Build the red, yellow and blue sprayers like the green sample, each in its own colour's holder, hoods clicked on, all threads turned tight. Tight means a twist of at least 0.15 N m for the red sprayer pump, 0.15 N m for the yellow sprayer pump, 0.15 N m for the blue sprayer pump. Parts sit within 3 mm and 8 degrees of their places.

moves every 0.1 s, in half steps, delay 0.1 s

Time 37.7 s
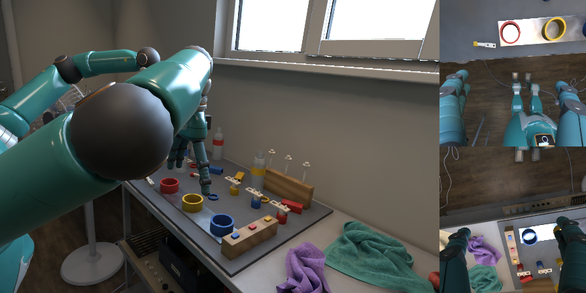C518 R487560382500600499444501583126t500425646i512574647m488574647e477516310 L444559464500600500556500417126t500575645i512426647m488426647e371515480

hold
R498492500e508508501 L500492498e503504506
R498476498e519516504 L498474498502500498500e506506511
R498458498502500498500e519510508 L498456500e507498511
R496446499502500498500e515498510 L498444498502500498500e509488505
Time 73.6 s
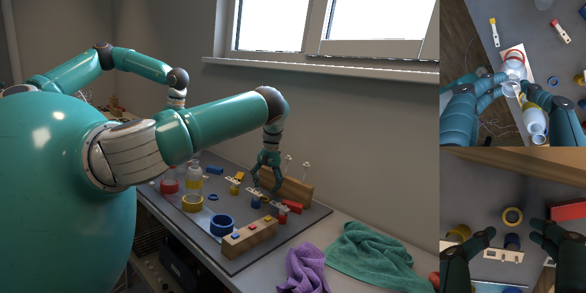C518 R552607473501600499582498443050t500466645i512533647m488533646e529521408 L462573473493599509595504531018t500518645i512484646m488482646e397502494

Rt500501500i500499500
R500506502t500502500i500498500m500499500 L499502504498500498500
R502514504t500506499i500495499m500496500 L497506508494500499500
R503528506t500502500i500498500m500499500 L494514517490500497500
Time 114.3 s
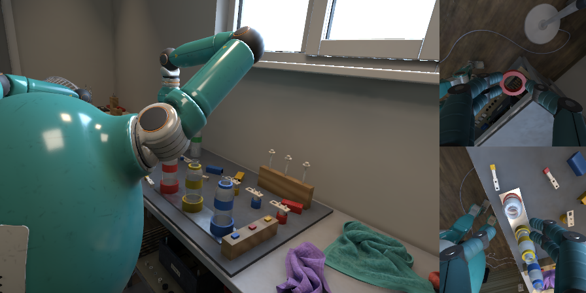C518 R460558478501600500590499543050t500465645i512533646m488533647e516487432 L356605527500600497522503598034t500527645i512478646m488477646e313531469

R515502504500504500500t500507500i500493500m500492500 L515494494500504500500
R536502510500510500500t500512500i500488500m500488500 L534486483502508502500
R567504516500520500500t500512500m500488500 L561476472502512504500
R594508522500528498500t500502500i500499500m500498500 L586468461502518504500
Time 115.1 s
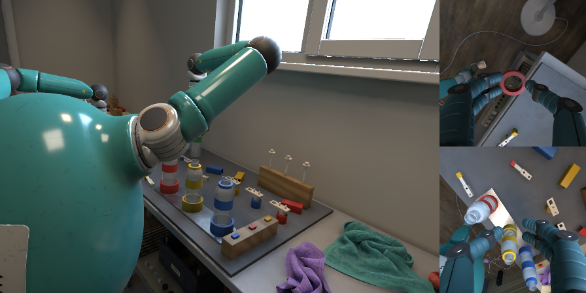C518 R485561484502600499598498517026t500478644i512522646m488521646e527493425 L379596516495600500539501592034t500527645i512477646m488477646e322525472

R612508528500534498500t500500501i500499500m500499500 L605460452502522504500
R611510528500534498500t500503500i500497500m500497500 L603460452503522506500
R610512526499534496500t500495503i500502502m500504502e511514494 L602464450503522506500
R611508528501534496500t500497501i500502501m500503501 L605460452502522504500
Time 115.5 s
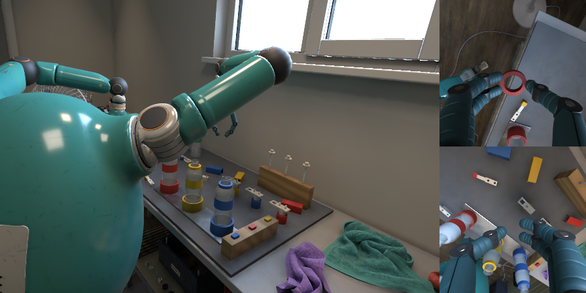C518 R510563490503600498600496491018t500482644i512518645m488517645e533498421 L402587506492600505554500584034t500527645i512478646m488477646e337519476

R609506528502532498500 L603458452502522504500
R611512528500532498500 L604460450504524503500
R611510530500534498500 L605460452504522503500
R609510528501534496500 L605462452505522505500
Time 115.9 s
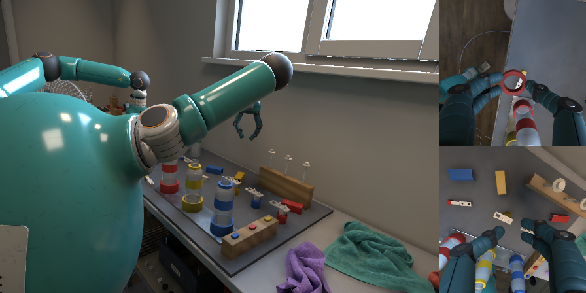C518 R535565496504600497594495466023t500479645i512520646m488520647e534502424 L425578495490599509568500574034t500527645i512478646m488477646e357513476

R596514524501528496500 L603464452503522506500
R577516520502524498500 L601470453502522504500
R548518514500516498500 L593486456504520503500
R523516507500506498500 L578502462504518503500
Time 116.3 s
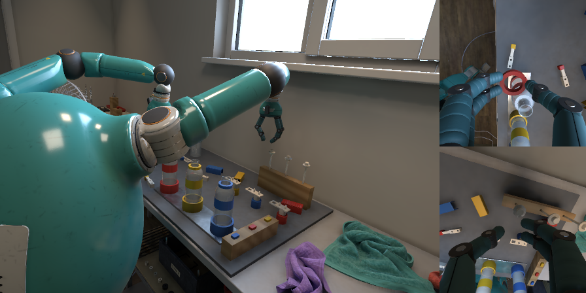C518 R556568501505600496584494446024t500479645i512520646m488520647e532508432 L448570484488598513579501561034t500527645i512478646m488477646e380510470

L549510475502512502500
L523510489
L508508499
hold
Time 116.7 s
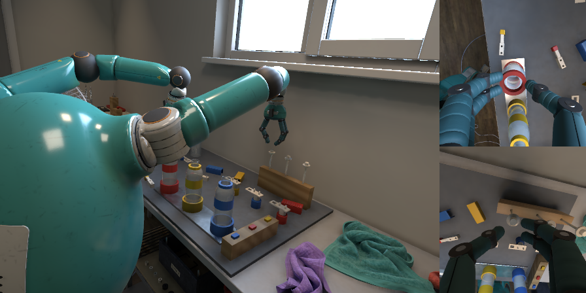C518 R559570502506600496582493444024t500479645i512520646m488520647e532510434 L460571478487598516584502554034t500527645i512478646m488477646e393511465

hold
hold
L498500498
L499502496
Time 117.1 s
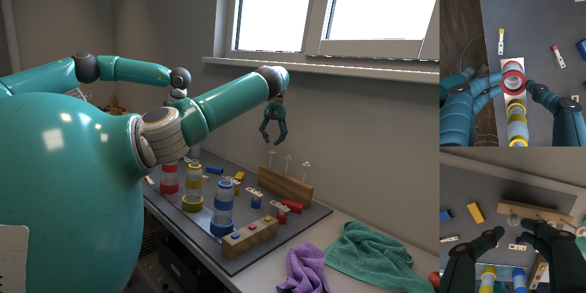C518 R559570502506600496582493444024t500479645i512520646m488520647e532510434 L460572478487598516584502554034t500527645i512478646m488477646e393511465

L501506494
L501508494
L500508498
L498506502
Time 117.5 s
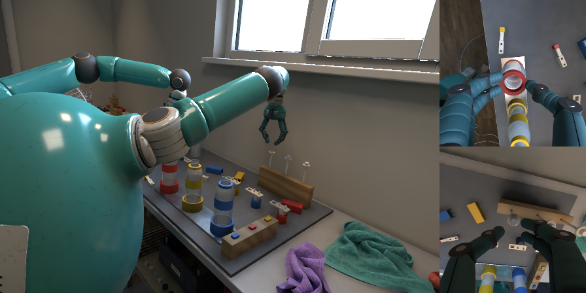C518 R559570502506600496582493444024t500479645i512520646m488520647e532510434 L460573477487598516584502554034t500527645i512478646m488477646e393512465

L497504504
L497502506496500497500
L497502506487500492500
L497504504480500486500
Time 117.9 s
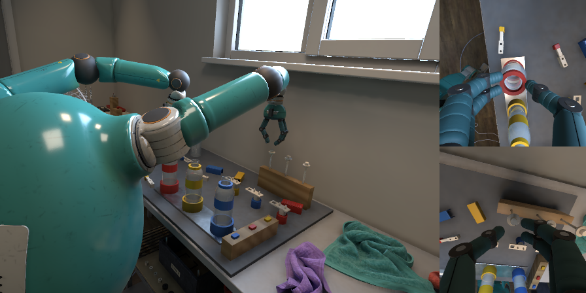C518 R559570502506600496582493444024t500479645i512520646m488520647e532510434 L460574478489598514584502554034t500527645i512478646m488477646e392512466

L497508504478500487500
L498510502485500490500
L502510500493500495500
R502500500 L502510500498500498500
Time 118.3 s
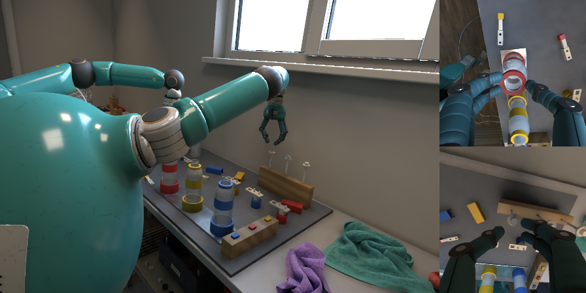C518 R559570502506600496582493444024t500479645i512520646m488520647e532510434 L460575479497600501584502554034t500527645i512478646m488477646e386517470

L500512500
L498512500
L500512500498500500500
L500512500
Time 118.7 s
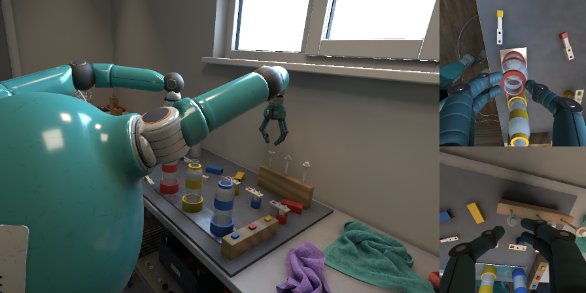C518 R559570502506600496582493444024t500479645i512520646m488520647e532510434 L460578478498600500584502554034t500527645i512478646m488477646e386518470

L500510498
L500504500500500498500
L500502500
hold
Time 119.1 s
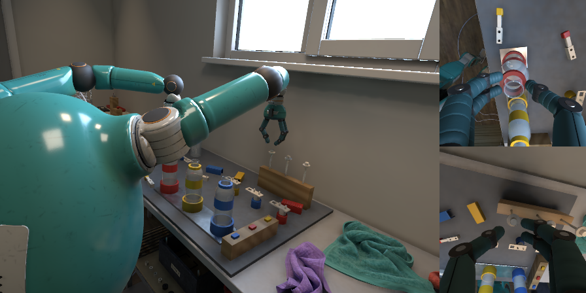C518 R559570502506600496582493444024t500479645i512520646m488520647e532510434 L460580478498600499584502554034t500527645i512477646m488477646e386519471

hold
R500508500t500504500i500496500m500496500 Lt500490498i500508498m500507498
R502518500t500505500i500495500m500495500 Lt500497499i500503499m500502499
R502530500t500505500m500495500 L500500500t500501500i500499500m500499500
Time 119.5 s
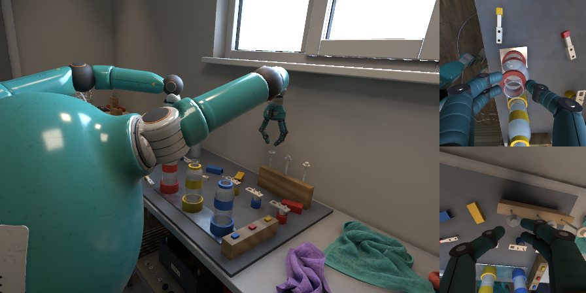C518 R559570502506600496582493444023t500479645i512520646m488519647e532510434 L460580478499600499584501554034t500527645i512477647m488477646e386519471

R502538500t500502500i500499500m500498500 L500496500t500502500i500498500m500498500
R500532500t500505498i500496499m500496499 L500486500t500503500i500497500m500497500
R500518500t500502500i500499500m500499500 L500476500t500504500i500496500m500496500
R500508500t500504499i500496499m500497499 L500462500t500506500i500491500m500492500
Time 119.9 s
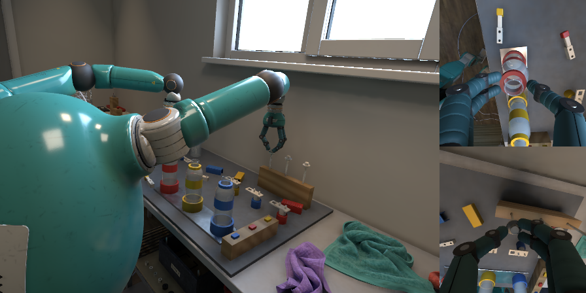C518 R559577502506600496582493444012t500486645i512515646m488514646e533512434 L460578478499600499584502554040t500530645i512475647m488474646e386519471

Rt500503501i500496501m500496501 L500456500t500503500
Rt500503501 L500464500
Rt500503501i500496501m500496501 L502476500i500498500
Rt500499500i500495500m500500499
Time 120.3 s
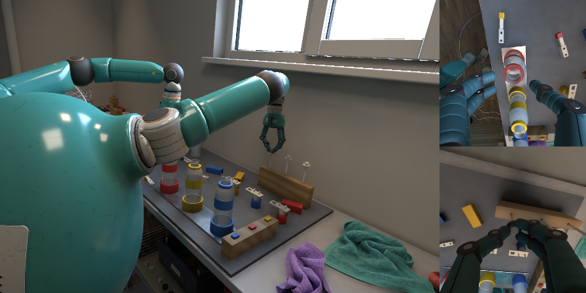C518 R559578502506600496582493444006t500488646i512511647m488511647e533513434 L460570478499600499584501554051t500534645i512467647m488467646e386515469

Ri500494500 L500496500
Rt500504498i500498499m500497499
Rt500509497i500496498m500493499
R500500500t500513495i500494496m500491497
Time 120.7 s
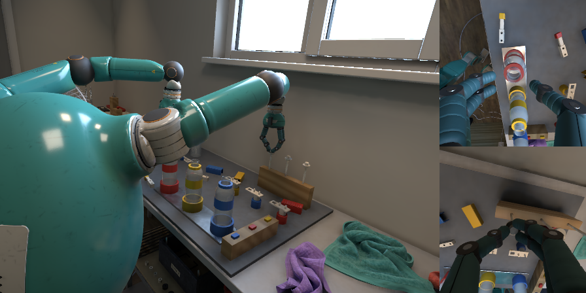C518 R559578502506600496582493444004t500488646i512508647m488510646e533513434 L460569478499600499584502554051t500534645i512467647m488467646e386514469

R500488500i500492496m500491496
R500474500m500491496
R500450500 L500500500
R500428500
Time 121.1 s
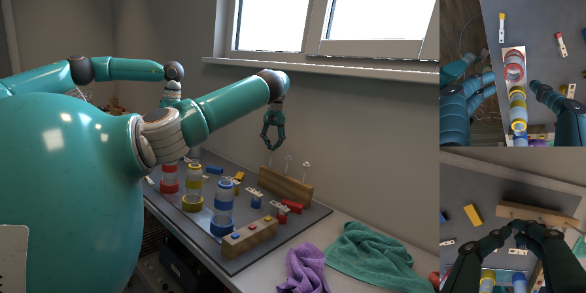C518 R560574502506600496582493444001t500490645i512507646m488509646e533512434 L460569478499600499584502554051t500534645i512467647m488467646e386514469

R498418498i500494498
R496418499
R485426490500498500500
R469434476500496500500
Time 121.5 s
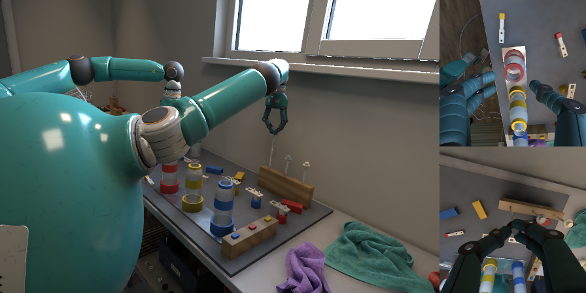C518 R559556502506600496582493444001t500490645i512507646m488509646e530507435 L460569478499600499584502554051t500534645i512467647m488467646e386514469

R444448457500494500500
R424462443500492500500
R413468437498492500500e523474424
R409470435498492500500
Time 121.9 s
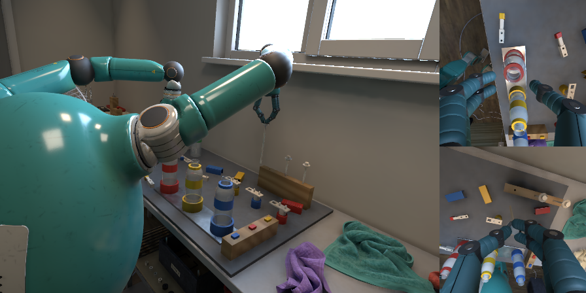C518 R545546492506600497585493448001t500490645i512507646m488509646e533500423 L460569478499600499584502554051t500534645i512467647m488467646e386514469

R405470436498492500500
R405468434500490500500
R407470433498490502500
R404470432498492502500i500495498m500490496
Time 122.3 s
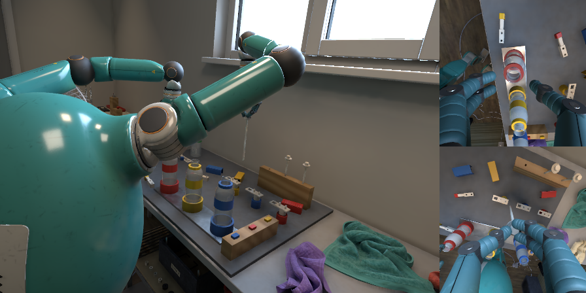C518 R524539478507600498589492455001t500490645i512507646m488509646e537497410 L460569478499600499584502554051t500534645i512467647m488467646e386514469

R404470432498492502500e499486474
R403470434498490502500
R405470434498490500500
R407470435498490500500e490484499
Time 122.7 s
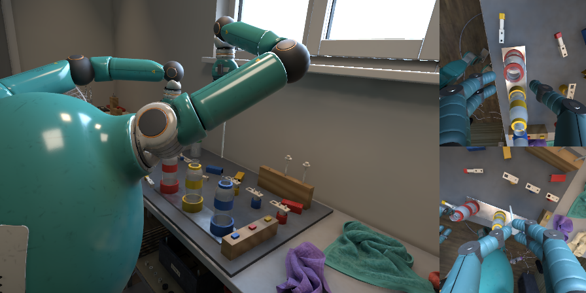C518 R503532463507600498592493461001t500490645i512507646m488509646e538495404 L460569478499600499584502554051t500534645i512467647m488467646e386514469

R414476441498492502500e489488509
R427488451498494502500e489490511
R451500468498496502500
R476506485
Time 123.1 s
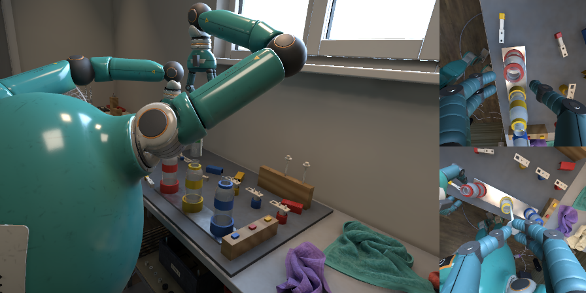C518 R486528451508600499594492466001t500490645i512507646m488509646e535492404 L460569478499600499584502554051t500534645i512467647m488467646e386514469

R491506495498498502500
hold
hold
hold
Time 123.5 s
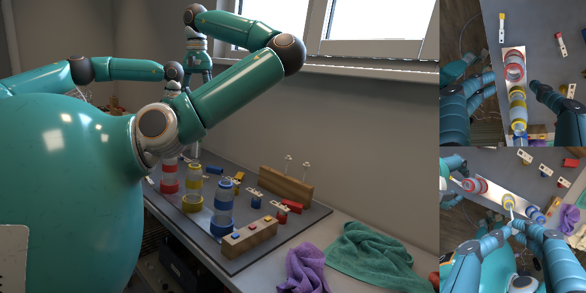C518 R485529450507600498594493467001t500490645i512507646m488509646e535492405 L460569478499600499584502554051t500534645i512467647m488467646e386514469

R500502502
R498506502498500502500
R498510502
R498510502500500502500
R500510500
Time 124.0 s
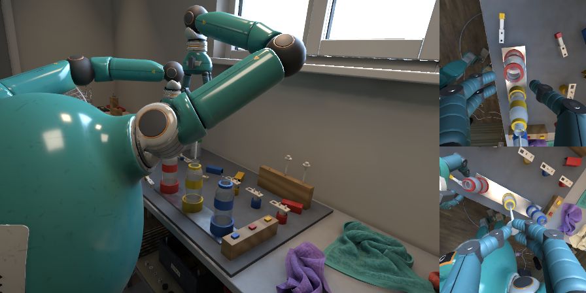C518 R484530450506600497594494467001t500490645i512507646m488509646e535492405 L460569478499600499584502554051t500534645i512467647m488467646e386514469

R500512500
R500512500i500496498m500489495
R500512500
R500508500
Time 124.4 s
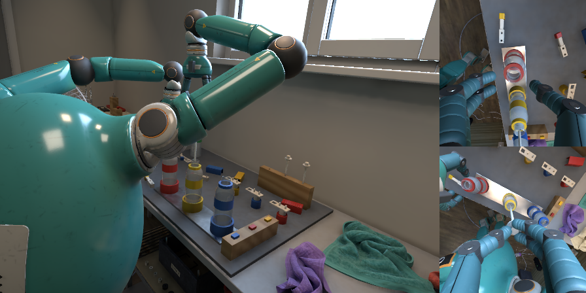C518 R484533450505600498594494467001t500490645i512507646m488509646e536493405 L460569478499600499584502554051t500534645i512467647m488467646e386514469

R500504500
hold
hold
R500512500
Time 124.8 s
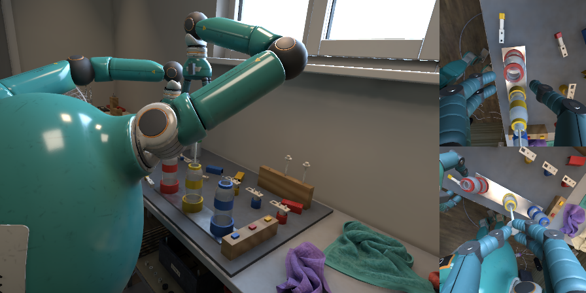C518 R484534450505600498594494467001t500490645i512507646m488509646e536494405 L460569478499600499584502554051t500534645i512467647m488467646e386514469

R500528500
R500552500
R502572500
R502584502e512520500
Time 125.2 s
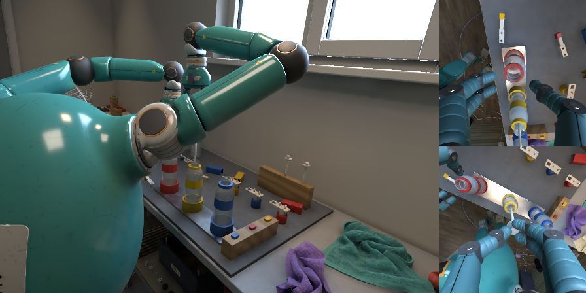C518 R484543450505600497594494467001t500490645i512507646m488509646e537496405 L460569478499600499584502554051t500534645i512467647m488467646e386514469

R500588502e508516503
R498586500e507514505
R500578500
R500558500
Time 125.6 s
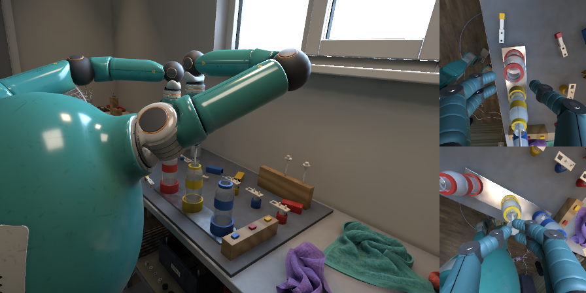C518 R484562450505600497594494467001t500490645i512507646m488509646e540499406 L460569478499600499584502554051t500534645i512467647m488467646e386514469

R500536500
R500516500
Ri500497499m500489495 L500500500
hold
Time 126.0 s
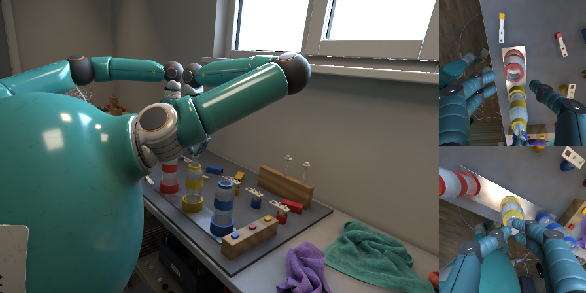C518 R484569450505600498594494467001t500490645i512507646m488509646e540501407 L460569478499600499584502554051t500534645i512467647m488467646e386514469

hold
R500502500
R500504500
R500508500
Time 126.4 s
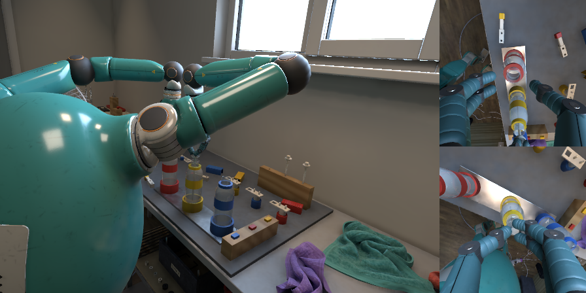C518 R484569450505600498594494467001t500490645i512507646m488509646e540502407 L460569478499600499584502554051t500534645i512467647m488467646e386514469

R500510500
R500510498
R500510500
R502512500
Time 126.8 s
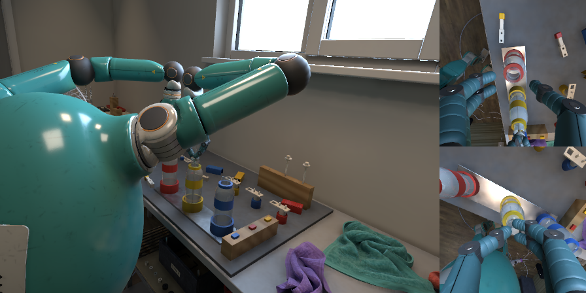C518 R484571450505600497594494467001t500490645i512507646m488509646e540502408 L460569478499600499584502554051t500534645i512467647m488467646e386514469

R500512500
R500508500
R500504500
hold
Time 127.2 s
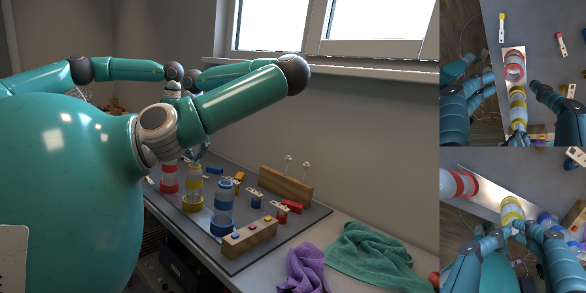C518 R484573450505600498594494467001t500490645i512507646m488509646e541502408 L460569478499600499584502554051t500534645i512467647m488467646e386514469

hold
Rt500505498i500498500m500494498
Rt500500501i500500501m500499500
Rt500498500i500502500m500502500
Rt500497500i500503500m500503500
Rt500496499i500505499m500504499
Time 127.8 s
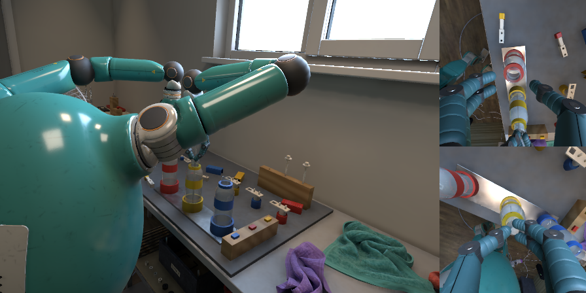C518 R484573450505600498594494467003t500489646i512508646m488510647e541502408 L460569478499600499584502554051t500534645i512467647m488467646e386514469

Rt500492500i500510500m500509500
R500500500t500491500i500513501m500511501
Rt500494500i500513501m500511501
Ri500511501m500508501
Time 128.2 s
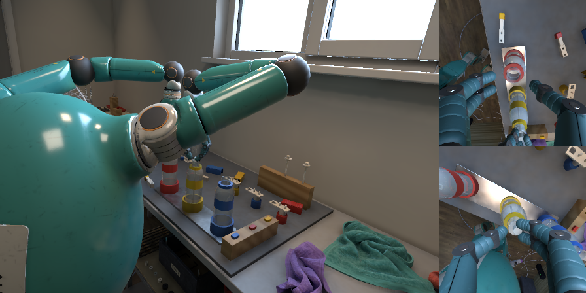C518 R484573450505600498594494467017t500482645i512515646m488517646e541502408 L460569478499600499584502554051t500534645i512467647m488467646e386514469

Ri500503500m500502500
Ri500498500m500498500
Ri500496500m500496500
Rm500497500
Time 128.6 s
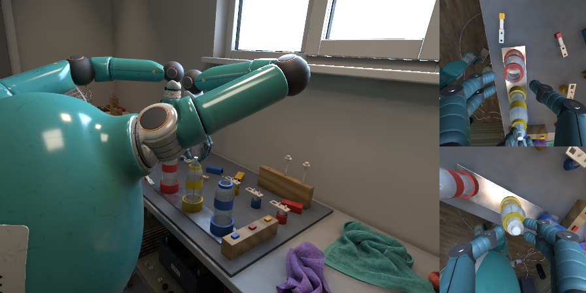C518 R484573450505600498594494467027t500479645i512524646m488523647e541502408 L460569478499600499584502554051t500534645i512467647m488467646e386514469

R500498500
R502490500
R502478500
R513468504500502500500
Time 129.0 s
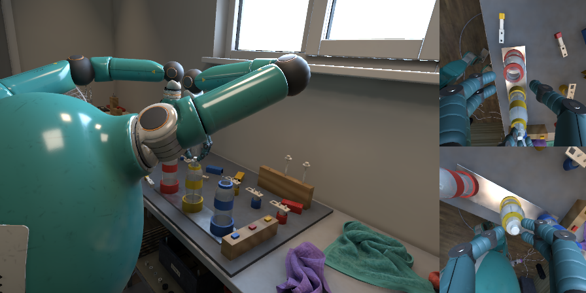C518 R484572450505600498594494467024t500479645i512520646m488520647e541502408 L460569478499600499584502554051t500534645i512467647m488467646e386514469

R534466516500506500500
R562474526500510500500
R587488537500514500500
R602500543500518498500
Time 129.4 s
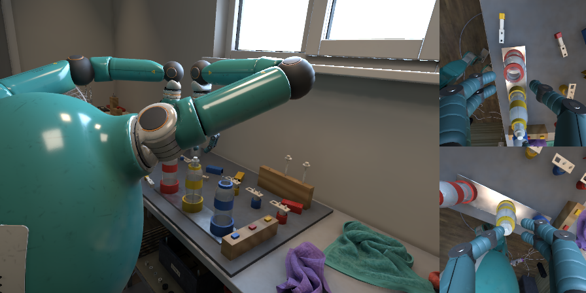C518 R492565453505600498593495463024t500479645i512520646m488520647e543505403 L460569478499600499584501554051t500534645i512467647m488467646e386514469

R607504545500520498500
R609502546500518498500
R609502546500518498500e501504496
R607502547502518498500
